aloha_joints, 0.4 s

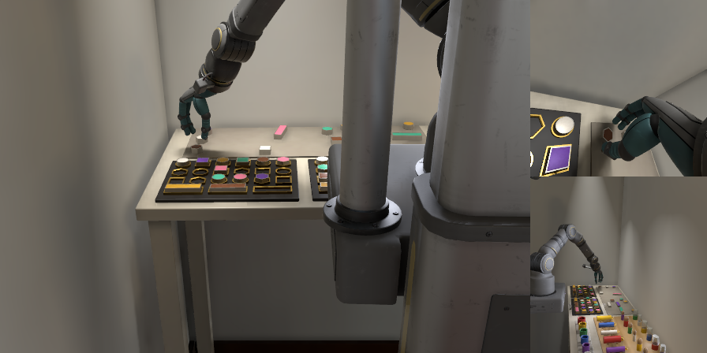R joints -55 46 -7 89 29 9 -26, 406 444 55, 0 0 -100, 62 78 0, 32, tips 12 17 105, 18 62 106, 4 62 106. Torso joints 501. Base. Camera -618 224 430, 91 7 -42, 7 -100 -2
[-0.967, 0.811, -0.116, 1.545, 0.498, 0.163, -0.449, 0.40, 0.012, 0.017, 0.105, 0.018, 0.062, 0.106, 0.004, 0.062, 0.106, 0.501, 0.000, 0.000, 0.000]

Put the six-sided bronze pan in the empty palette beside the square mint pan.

[-0.972, 0.870, -0.144, 1.464, 0.503, 0.182, -0.423, 0.40, 0.013, 0.017, 0.105, 0.018, 0.062, 0.106, 0.004, 0.062, 0.106, 0.501, 0.000, 0.000, 0.000]
